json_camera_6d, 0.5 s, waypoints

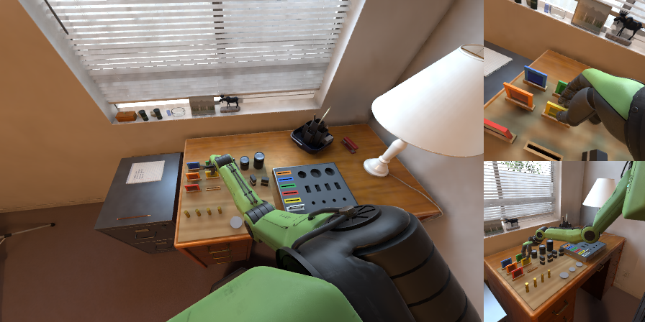R -155 51 892, -28 63 73, -14 -78 62, 15, tips 15 32 124, 24 62 126, 6 62 126, -10 40 66. Base. Head -28 52. Camera 812, 0 -62 -79
{"arm": {"position": [-0.155, 0.051, 0.892], "rotation": [-0.951, -0.070, -0.301, -0.138, -0.776, 0.615], "gripper": 0.015, "thumb": [0.015, 0.032, 0.124], "index": [0.024, 0.062, 0.126], "middle": [0.006, 0.062, 0.126], "ring": [-0.010, 0.040, 0.066]}, "base": [0.000, 0.000, 0.000], "head": [-0.488, 0.907]}

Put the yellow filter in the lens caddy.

{"arm": {"position": [-0.155, 0.058, 0.902], "rotation": [-0.950, -0.069, -0.303, -0.139, -0.777, 0.614], "gripper": 0.000, "thumb": [0.015, 0.040, 0.124], "index": [0.024, 0.050, 0.125], "middle": [0.006, 0.051, 0.125], "ring": [-0.010, 0.041, 0.066]}, "base": [0.000, 0.000, -0.001], "head": [-0.485, 0.907]}
